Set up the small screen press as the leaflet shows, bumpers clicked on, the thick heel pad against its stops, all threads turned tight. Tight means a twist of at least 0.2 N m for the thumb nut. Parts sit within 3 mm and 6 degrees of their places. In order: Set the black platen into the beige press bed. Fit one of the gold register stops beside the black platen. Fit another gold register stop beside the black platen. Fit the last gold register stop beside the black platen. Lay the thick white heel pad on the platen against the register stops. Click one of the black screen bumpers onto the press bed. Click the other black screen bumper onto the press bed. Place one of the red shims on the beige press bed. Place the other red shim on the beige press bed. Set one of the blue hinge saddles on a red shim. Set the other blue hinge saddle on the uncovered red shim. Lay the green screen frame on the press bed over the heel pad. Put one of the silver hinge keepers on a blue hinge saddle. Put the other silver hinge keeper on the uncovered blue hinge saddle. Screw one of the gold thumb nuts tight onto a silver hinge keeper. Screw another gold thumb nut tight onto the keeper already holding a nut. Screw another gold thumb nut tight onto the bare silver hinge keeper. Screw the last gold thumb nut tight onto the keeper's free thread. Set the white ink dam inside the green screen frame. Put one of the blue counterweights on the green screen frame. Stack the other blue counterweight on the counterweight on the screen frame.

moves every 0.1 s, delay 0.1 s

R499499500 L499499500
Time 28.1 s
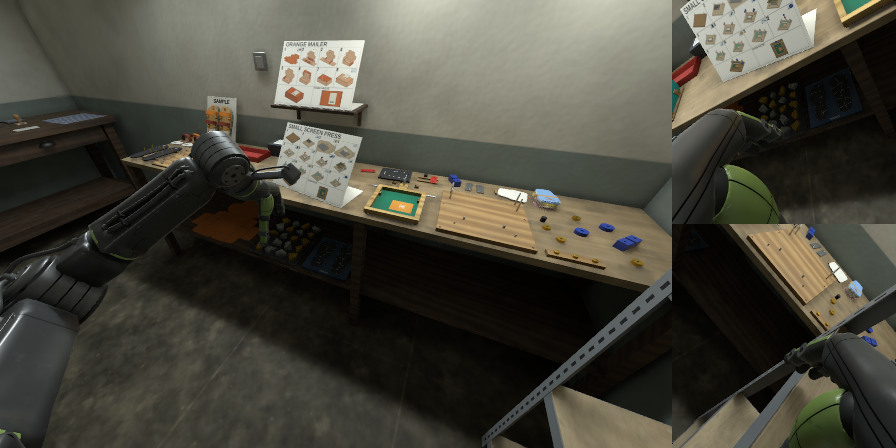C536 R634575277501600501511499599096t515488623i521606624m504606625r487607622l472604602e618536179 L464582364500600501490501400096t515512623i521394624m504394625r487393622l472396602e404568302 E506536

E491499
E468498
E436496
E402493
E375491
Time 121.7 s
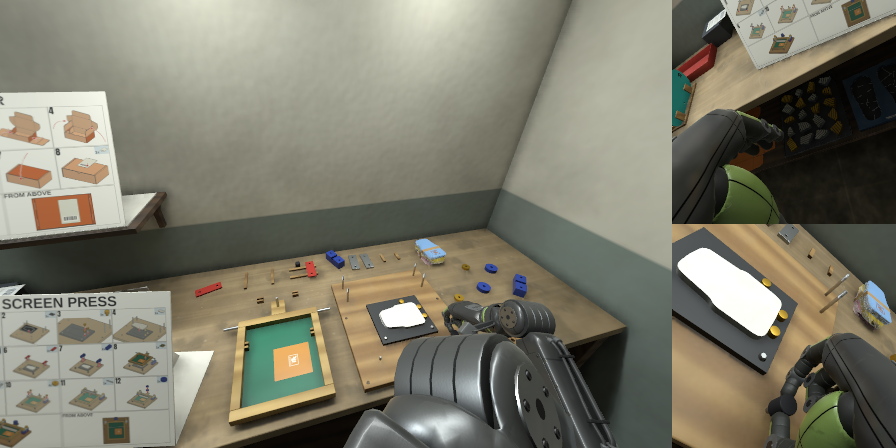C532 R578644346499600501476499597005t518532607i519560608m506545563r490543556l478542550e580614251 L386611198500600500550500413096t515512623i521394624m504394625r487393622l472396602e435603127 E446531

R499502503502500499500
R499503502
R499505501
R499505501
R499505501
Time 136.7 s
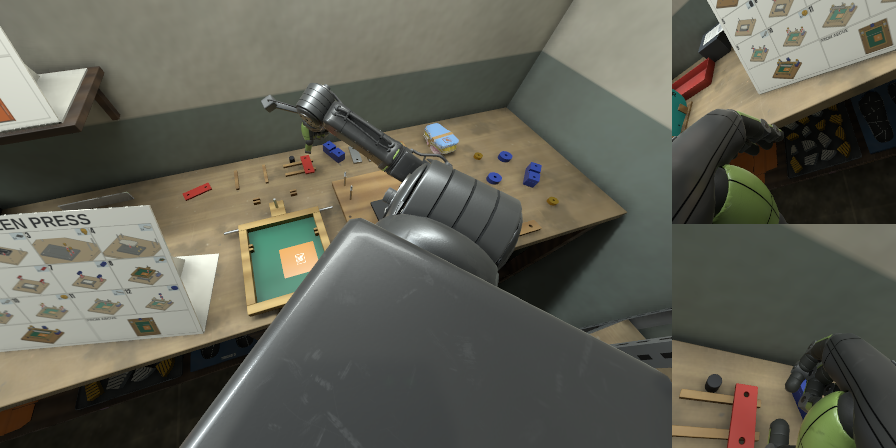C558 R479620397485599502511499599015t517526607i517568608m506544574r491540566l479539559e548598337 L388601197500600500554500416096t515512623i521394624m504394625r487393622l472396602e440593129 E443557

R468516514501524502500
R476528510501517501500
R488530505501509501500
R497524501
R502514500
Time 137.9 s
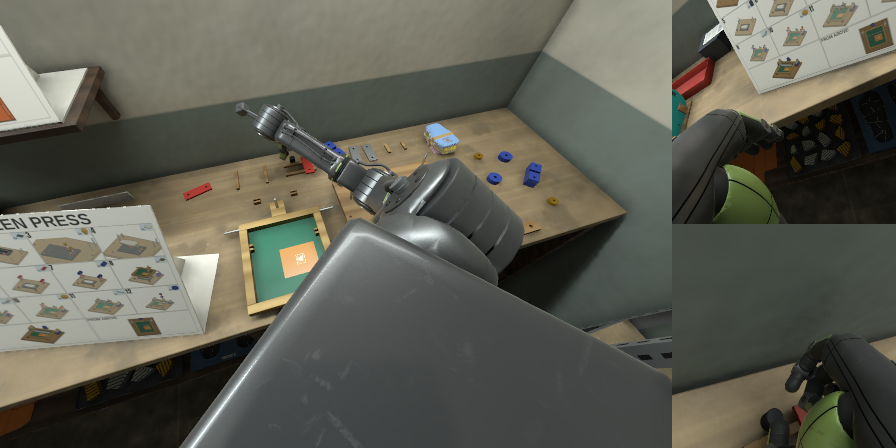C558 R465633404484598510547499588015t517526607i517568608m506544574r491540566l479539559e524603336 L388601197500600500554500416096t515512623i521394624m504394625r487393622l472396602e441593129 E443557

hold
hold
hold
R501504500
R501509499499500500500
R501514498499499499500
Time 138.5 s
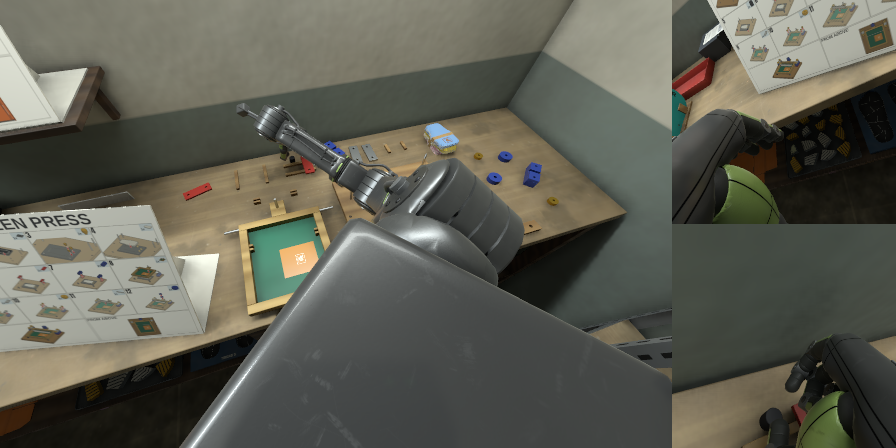C558 R465634404484598510547499588015t517526607i517568608m506544574r491540566l479539559e525603336 L388601197500600500554500416096t515512623i521394624m504394625r487393622l472396602e441593129 E443557

R501514499
R500513499
R501511499
R501506499499500500500
hold
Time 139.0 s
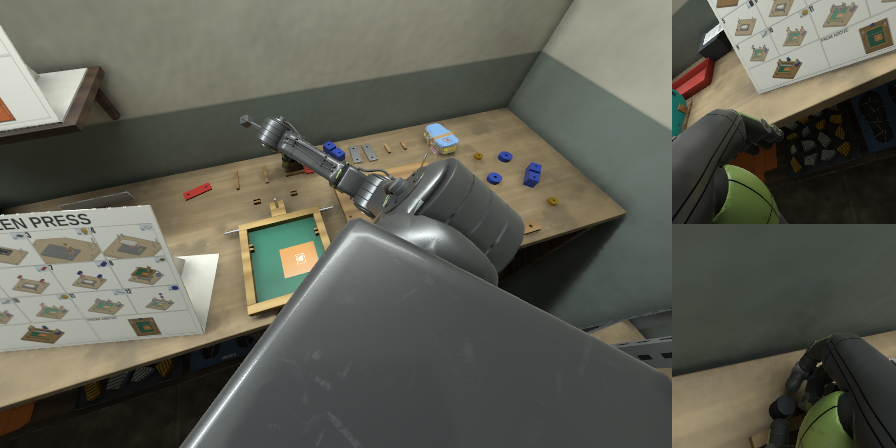C558 R465642403485598508546500589015t517526607i517568608m506544574r491540566l479539559e525605334 L388601197500600500554500416096t515512623i521394624m504394625r487393622l472396602e441593129 E443557

R500499500500500500500
Rt501505500i501495500
hold
Ri501495500
Ri500495500
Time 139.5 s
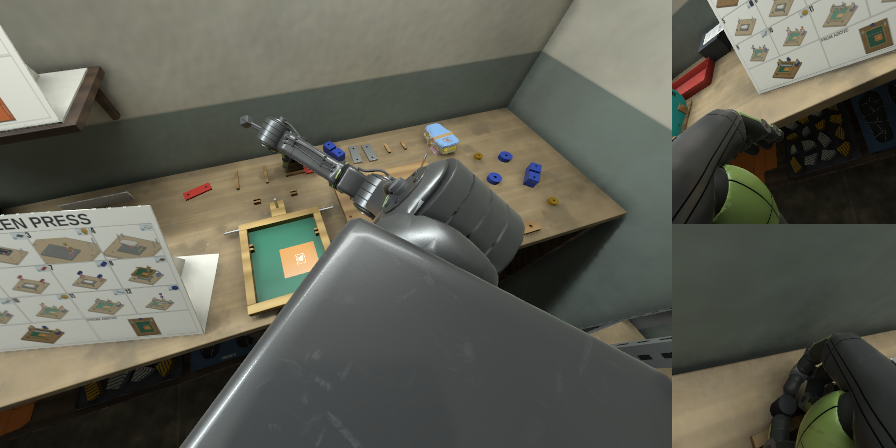C558 R465642403485599508546500589009t518530607i518564608m506544574r491540566l479539559e525605334 L388601197500600500554500416096t515512623i521394624m504394625r487393622l472396602e441593129 E443557

Rt500501500i500495500
Rt500502500i500497500
Rt500500499i500499499
Rt500502498i501497498m500500498r499501498l500500498
Rt500504497i501495496m500500497r500500497
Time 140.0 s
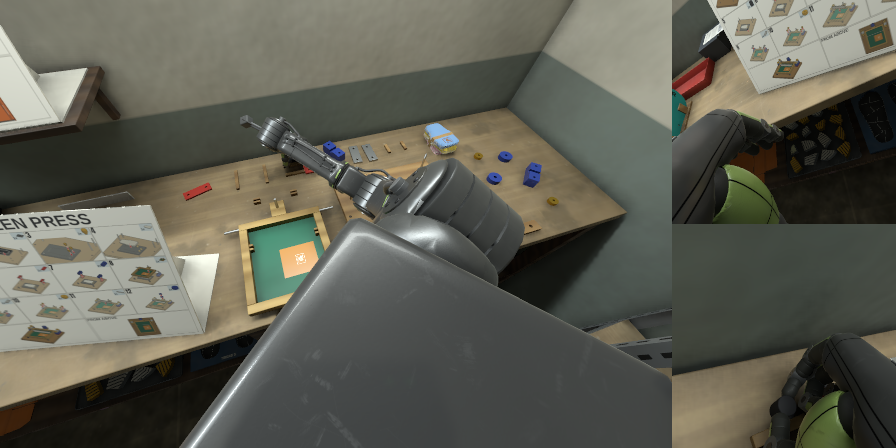C558 R465642403485599508546500589007t518531607i518561608m506544574r490540566l479539559e525605334 L388601197500600500554500416096t515512623i521394624m504394625r487393622l472396602e441593129 E443557

Ri501495497m500500497r500500497l501500497
Rt500505498i501493497m500500497r500500497
Rm500500497r500500497l501501497
Rm500500497r500500497
R501497500m500500497r500500497l500500498
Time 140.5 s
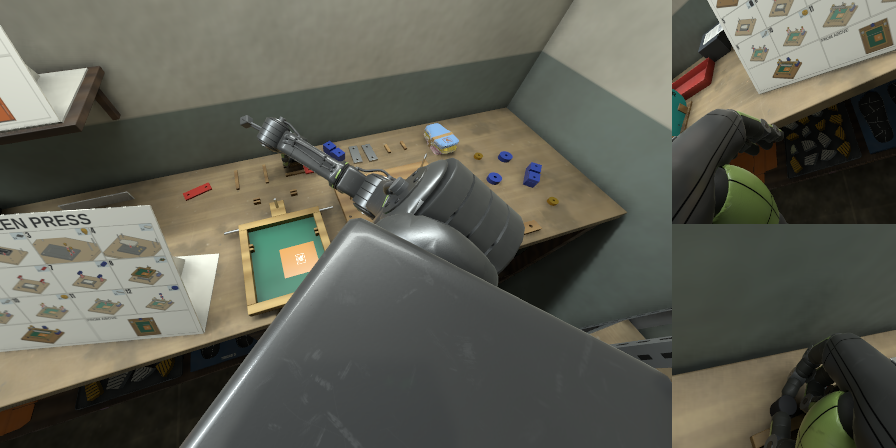C558 R465642403485599508546500589005t518532606i518561608m507544569r490540561l479540555e525605334 L388601197500600500554500416096t515512623i521394624m504394625r487393622l472396602e441593129 E443557

R501490500m500500497r500500497l500500498
R502480498500499500500
R507469492500493500500m500500497r500501498l500501498
R514466484500486500500
R522476474500478500500e551495500
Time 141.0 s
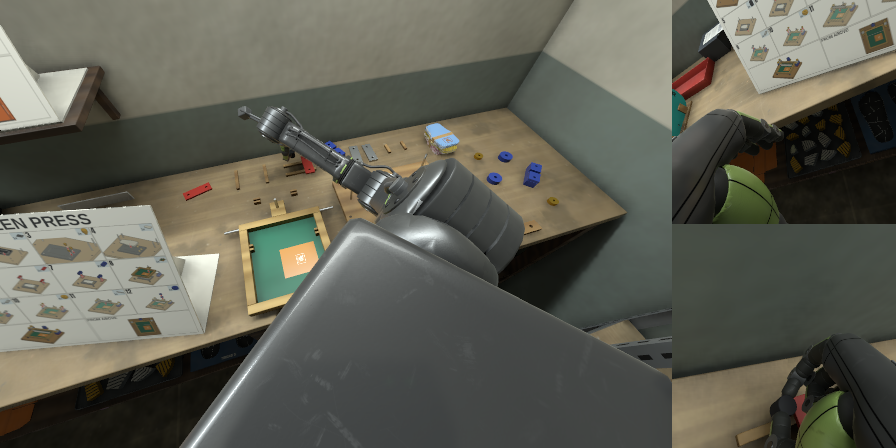C558 R467632401484599507540500592005t518532606i518561608m507544564r491540557l479540552e527604336 L388601197500600500554500416096t515512623i521394624m504394625r487393622l472396602e441593129 E443557

R528489465500473500500m500501499r499501499l500501499e564493493
R531497461500471500500
R531499460500470500500
R531500460499470500500r500502499
R530499461499470500500
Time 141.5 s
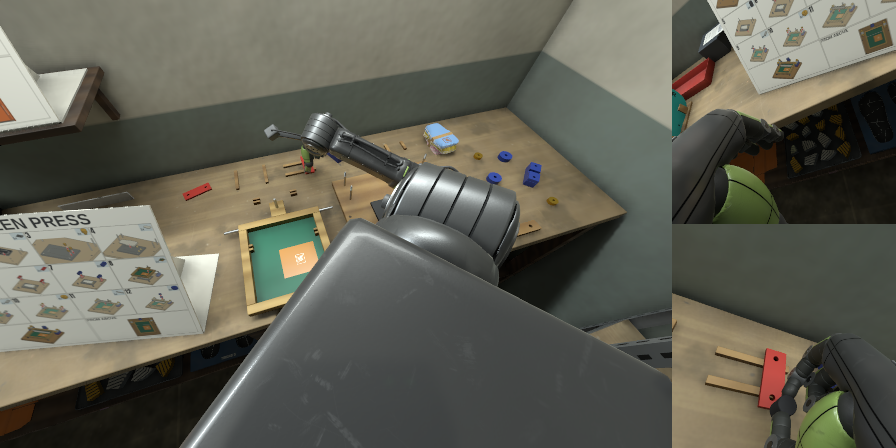C558 R481628382483599500491499600006t518532606i518561608m507545563r490542556l478541551e558600331 L388601197500600500554500416096t515512623i521394624m504394625r487393622l472396602e440593129 E443557

R530499461499470500500
R530500461500471500500
R530501461500471500500
R530501461500471500500
R530500462499471500500e528485460
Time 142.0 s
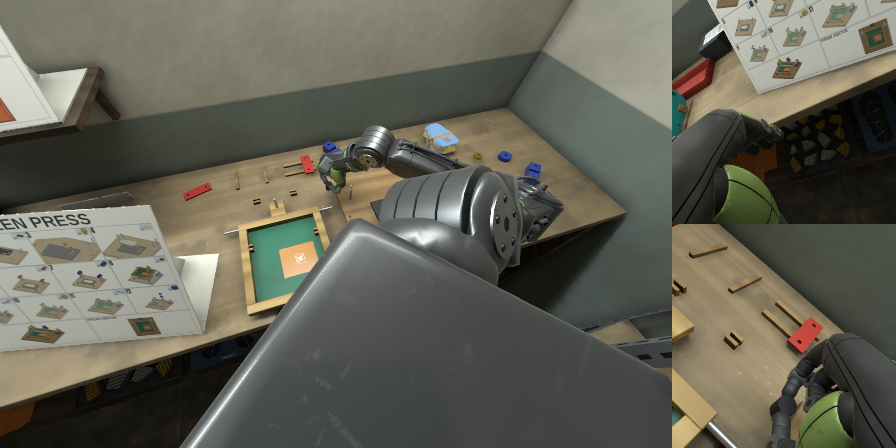C558 R497628361486599491440499580006t518532606i518561608m507545563r490543556l478541551e585589314 L388601198500600500554500416096t515512623i521394624m504394625r487393622l472396602e440593129 E443557

R530500462499471500500e517499455
R529500462500470500500e509508454
R529500461500469500500e503511457
R529501461500469499500e498514460
R529501461499470499500e493516464
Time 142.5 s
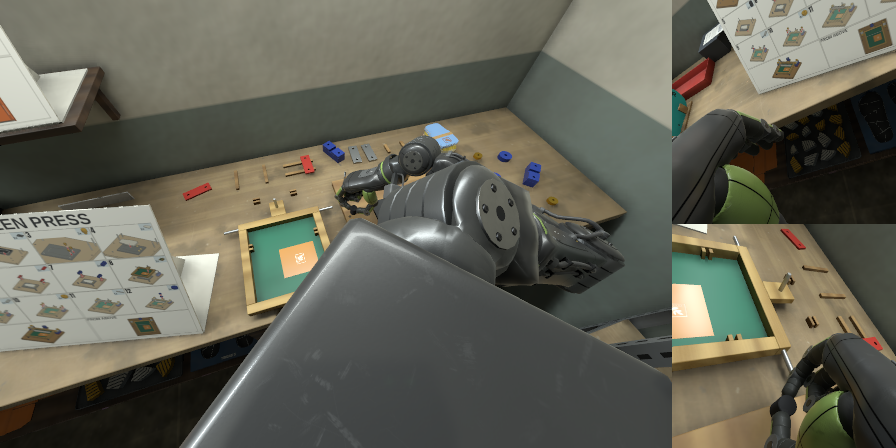C558 R514628341493599486408498538006t518532606i518561608m507545563r490543556l478541551e594587291 L388601198500600500554500416096t515512623i521394624m504394625r487393622l472396602e440593129 E443557

R528501461499470500500e490517468
R528501461499470500500e488516471
R527504463499471499500e488514475
R524507467499473499500e493505481
R515513478499480499500e498500490
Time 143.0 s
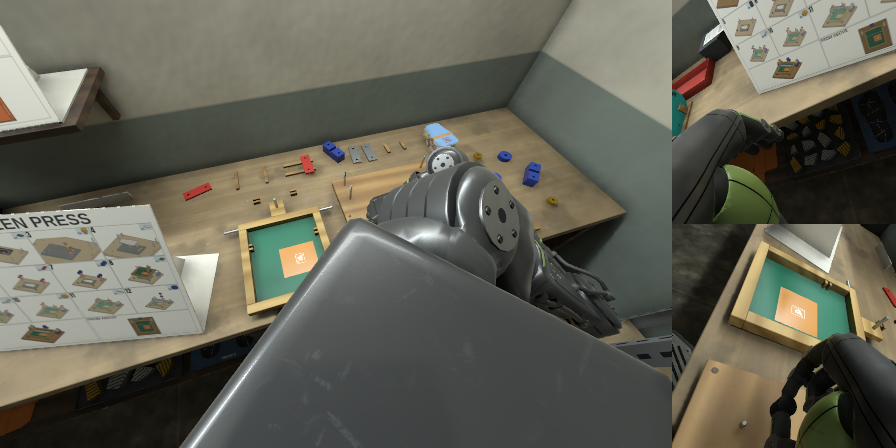C558 R529629320501599485401499486006t518532606i518561608m507545563r490543556l478541551e590595273 L388601198500600500554500416096t515512623i521394624m504394625r487393622l472396602e440593129 E443557

R507516490499488499500
R502511497499494499500
R500504500
hold
hold
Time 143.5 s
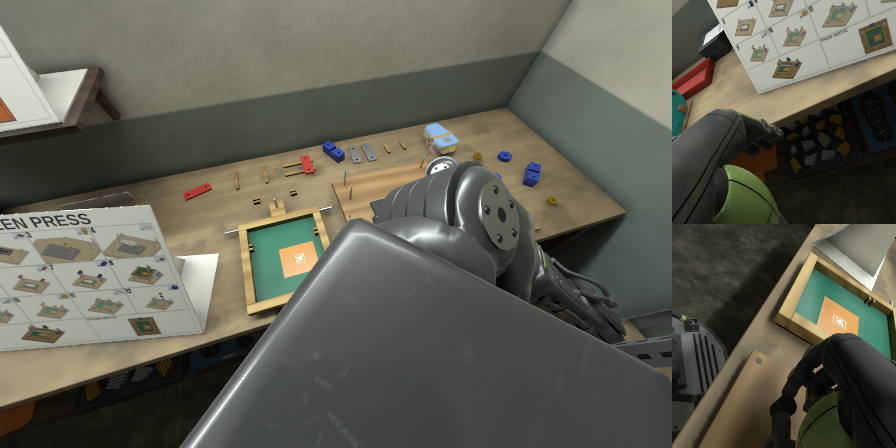C558 R533634316504599485404499471006t518532606i518561608m507545563r490543556l478541551e589595270 L388601198500600500554500416096t515512623i521394624m504394625r487393622l472396602e440593129 E443557

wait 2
R499500502
R498500502
hold
R499500501
hold
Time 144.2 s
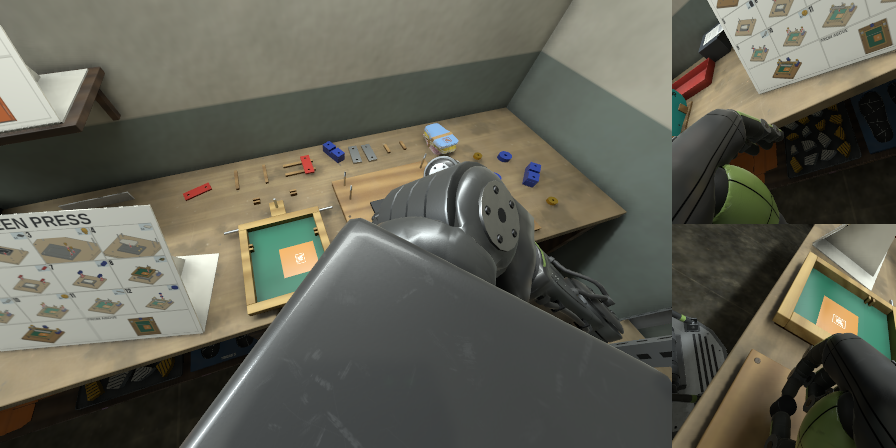C558 R532634316504599485404500471006t518532606i518561608m507545563r490543556l478541551e589595271 L388601198500600500554500416096t515512623i521394624m504394625r487393622l472396602e440593129 E443557

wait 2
R499500502500500502500
R499500504500500503500
R499501504500500503500
R499502503500500503500
R499503502
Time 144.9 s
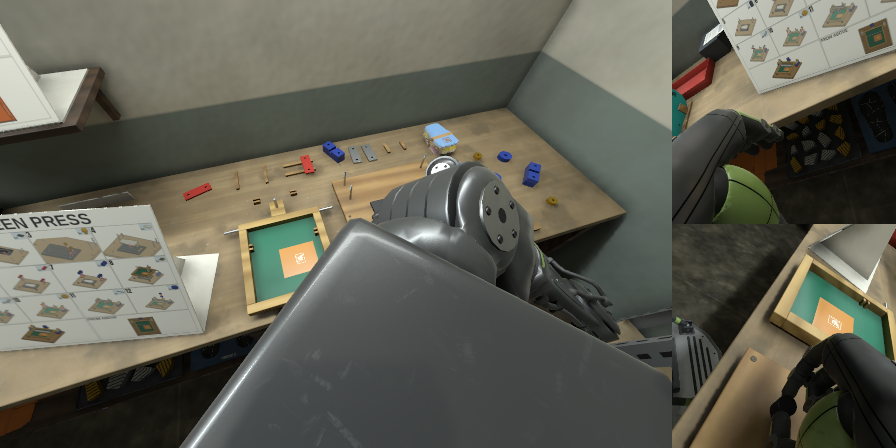C558 R532635317500599485405496471006t518532606i518561608m507545563r490543556l478541551e589596271 L388601198500600500554500416096t515512623i521394624m504394625r487393622l472396602e440593129 E443557

R500504501
R500505501
R500505501
R499505501
R499504500
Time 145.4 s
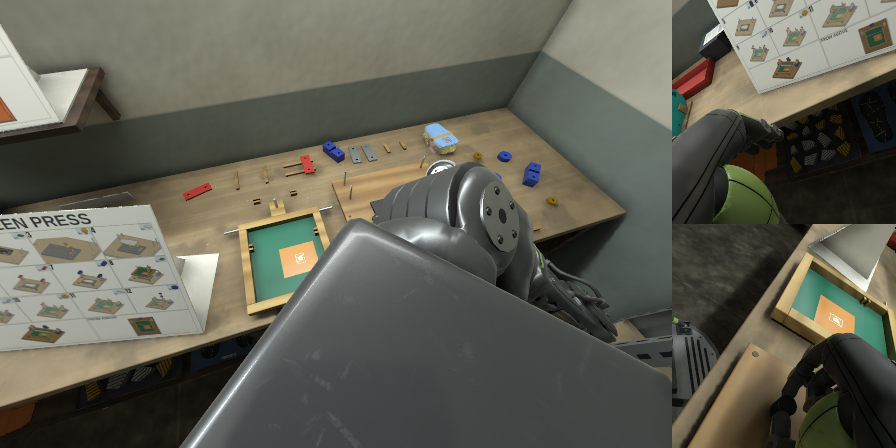C558 R532637317499599485405495471006t518532606i518561608m507545563r490543556l478541551e588597270 L388601198500600500554500416096t515512623i521394624m504394625r487393622l472396602e440593129 E443557

hold
R500501501
hold
R500500501
hold
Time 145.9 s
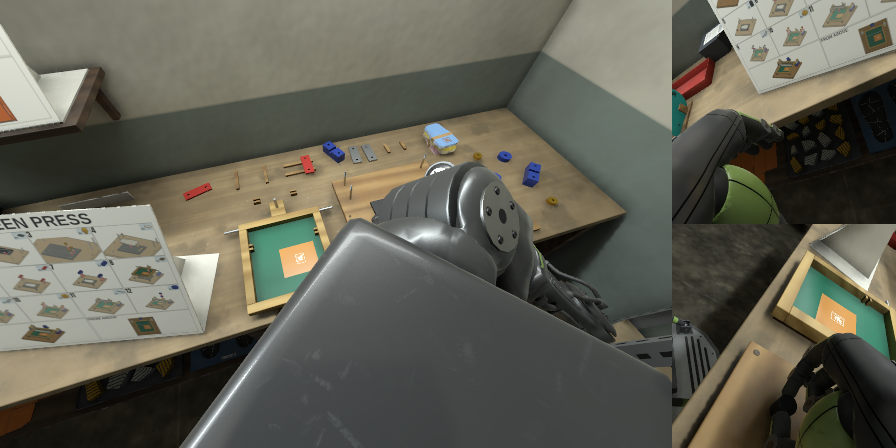C558 R532638317499599485405495471006t518532606i518561608m507545563r490543556l478541551e588597270 L388601198500600500554500416096t515512623i521394624m504394625r487393622l472396602e440593130 E443557

hold
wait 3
Rt501505498i502492496
Rt502513494i503485491m500500501r500499501l500500501
Rt503521488i505478485
R499502500t503525484i504475481r500500501
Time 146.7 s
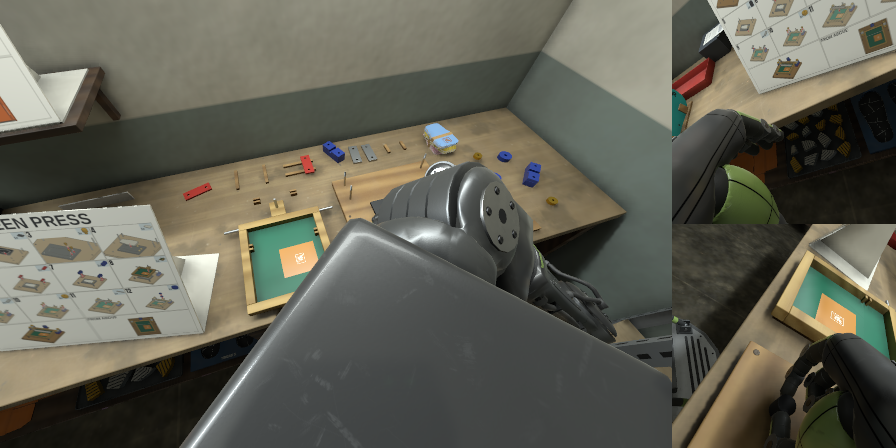C558 R532638317499599485405495471005t518532606i520560608m507545563r490542556l478541551e588597270 L388601198500600500554500416096t515512623i521394624m504394625r487393622l472396602e440593129 E443557

R499504500t504526484i504474481r500501500
R499507501m500500499l500500499
R499509501r500500499
R500511501t503526483
R499512501
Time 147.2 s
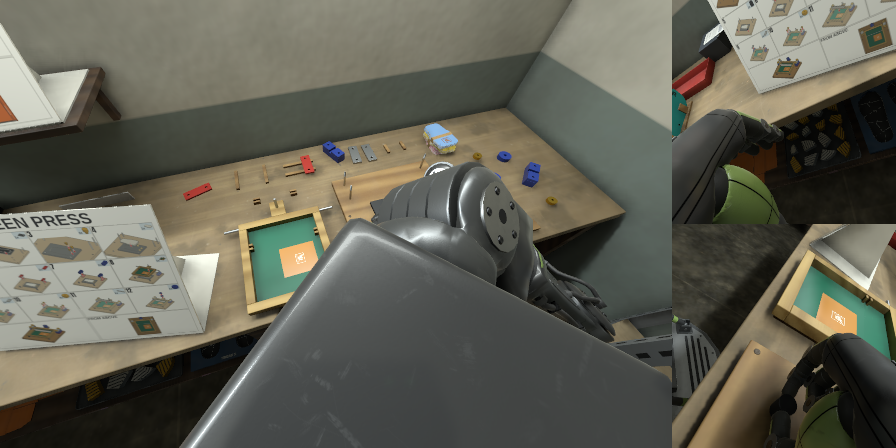C558 R532638318499599485405495470006t518533606i518561608m507545563r490543556l478541551e588597271 L388601198500600500554500416096t515512623i521394624m504394625r487393622l472396602e440593130 E443557

R500514500
R500500502
R499499501t503525485i506473483
R499501501
hold
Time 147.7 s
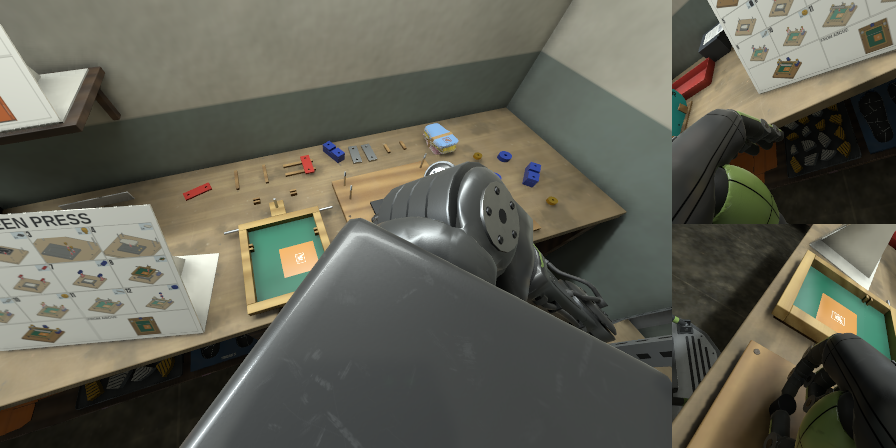C558 R532638318499599485405495470005t519533606i518561609m507545563r490543556l478541551e588597270 L387601198500600500554500416096t515512623i521394624m504394625r487393622l472396602e440593129 E443557

hold
hold
R500500501
hold
hold
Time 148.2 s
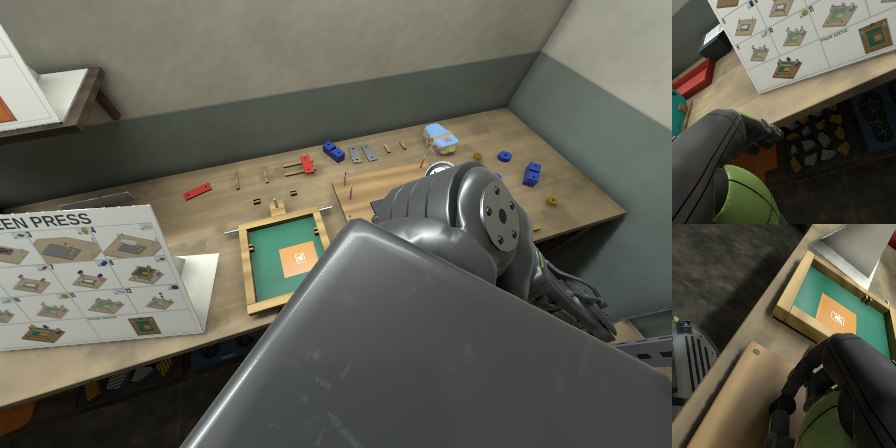C558 R532638318499599485405495471005t519533607i518561609m507545563r490543556l478541551e588597270 L388601198500600500554500416096t515512623i521394624m504394625r487393622l472396602e440593130 E443557

Rt502525482i506474480
Rt502522486i506477484
Rt500510495i502489495
Rt500499500i500501500
Rt500497500i500503500
Rt500494502i499505500
R499500501t500495500
Rt500498500i500503500m500500501
Rt499500499i500501499m500499505r500498503l500499501
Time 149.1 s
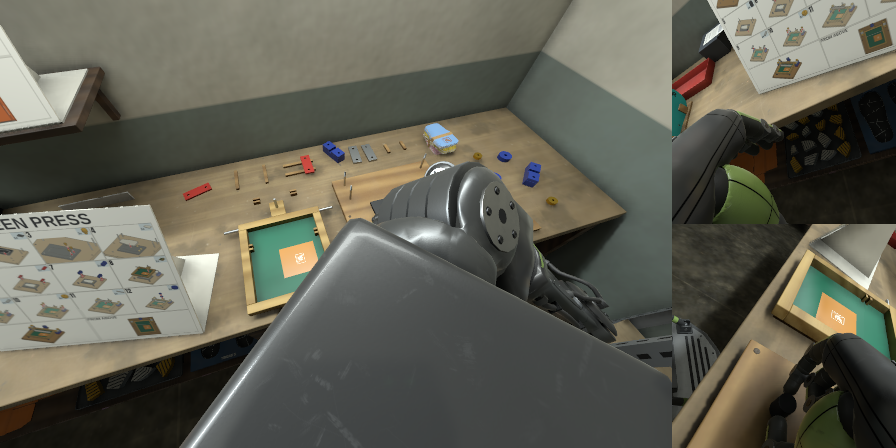C558 R532638318499599485405495471013t519528607i517566609m507545563r490543556l478541551e588597270 L388601198500600500554500416096t515512623i521394624m504394625r487393622l472396602e440593129 E443557

R499499501t499500499i500501499m500498507r500498506l501498505
R499493500m500499507r500499505l501499504
R499484500t499499500m500500506r500500503l501499506
R492472503500503500500r500500502
R483463508500506500500t499496500i500503500r500500502l500499504
